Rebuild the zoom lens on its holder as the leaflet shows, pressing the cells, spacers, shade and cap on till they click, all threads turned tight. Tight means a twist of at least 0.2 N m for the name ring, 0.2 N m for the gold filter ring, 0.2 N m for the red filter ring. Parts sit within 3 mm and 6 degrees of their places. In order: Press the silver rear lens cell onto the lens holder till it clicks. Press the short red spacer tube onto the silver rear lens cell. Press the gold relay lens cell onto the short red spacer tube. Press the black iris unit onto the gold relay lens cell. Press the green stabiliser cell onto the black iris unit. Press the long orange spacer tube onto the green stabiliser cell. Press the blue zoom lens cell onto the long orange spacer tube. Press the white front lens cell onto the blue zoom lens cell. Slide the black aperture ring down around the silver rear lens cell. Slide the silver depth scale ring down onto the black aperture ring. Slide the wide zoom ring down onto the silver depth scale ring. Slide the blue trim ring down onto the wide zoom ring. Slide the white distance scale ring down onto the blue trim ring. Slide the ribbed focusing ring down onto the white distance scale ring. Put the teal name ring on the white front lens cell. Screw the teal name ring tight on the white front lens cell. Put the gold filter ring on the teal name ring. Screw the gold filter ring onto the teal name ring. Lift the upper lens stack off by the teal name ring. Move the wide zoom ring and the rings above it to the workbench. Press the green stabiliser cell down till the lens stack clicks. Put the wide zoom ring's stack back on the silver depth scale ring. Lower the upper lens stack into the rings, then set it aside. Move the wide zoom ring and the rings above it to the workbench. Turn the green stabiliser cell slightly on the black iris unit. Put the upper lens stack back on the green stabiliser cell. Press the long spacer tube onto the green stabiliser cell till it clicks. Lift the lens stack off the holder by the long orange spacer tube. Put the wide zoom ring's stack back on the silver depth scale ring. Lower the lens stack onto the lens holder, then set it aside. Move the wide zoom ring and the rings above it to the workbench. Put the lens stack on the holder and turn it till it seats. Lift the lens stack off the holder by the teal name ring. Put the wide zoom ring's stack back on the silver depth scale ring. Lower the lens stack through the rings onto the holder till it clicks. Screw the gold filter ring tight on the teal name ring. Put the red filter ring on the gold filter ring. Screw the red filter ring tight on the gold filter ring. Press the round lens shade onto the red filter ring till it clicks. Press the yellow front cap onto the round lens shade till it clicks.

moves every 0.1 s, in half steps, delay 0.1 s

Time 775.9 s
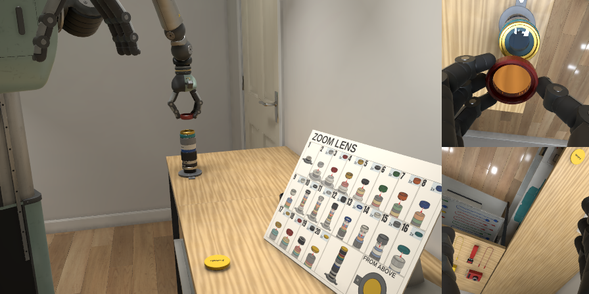C514 R446502438501600500577500564126t500425645i523574647m500574647r477574647e369423435 L462571671500600500404500473047t500530645i523472646m500464647r477474646e442439623

hold
hold
L501504485e515502494
L503512470e519502491
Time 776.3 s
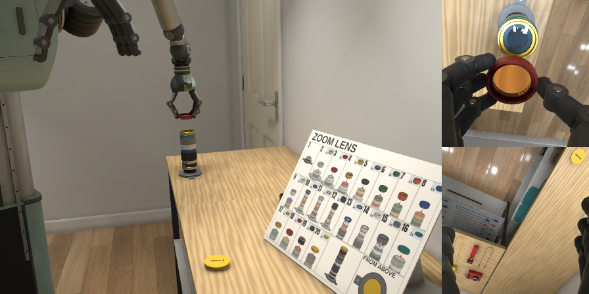C514 R446503438500600500577500564126t500425645i523574647m500574647r477574647e369423435 L462571671500600500404500472047t500530645i523472646m500464647r477474646e442439623

L504518466e514504497
L501524471
L500526482r500502500
L498526490
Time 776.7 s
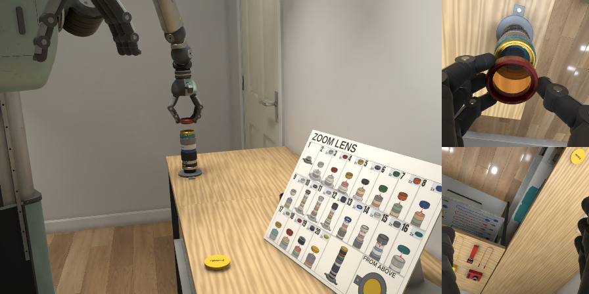C514 R446503438500600500577500564126t500425645i523574647m500574647r477574647e369422435 L463576665500600500404500472047t500530645i523472646m500464647r477474646e445439622

L497522497
L498516500
L498510500
L498506499
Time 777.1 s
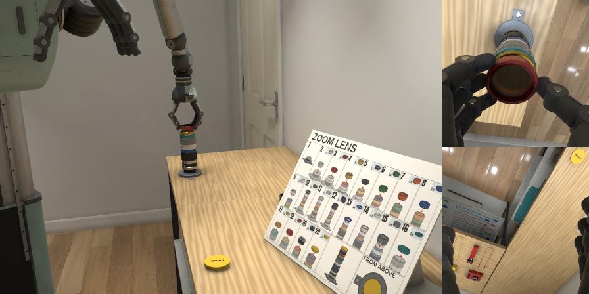C514 R446503438501600500577500564126t500425645i523574647m500574647r477574647e369422435 L463580664500600500404500472047t500530645i523472646m500464647r477474646e446443624

L498504499
L498502500
hold
hold
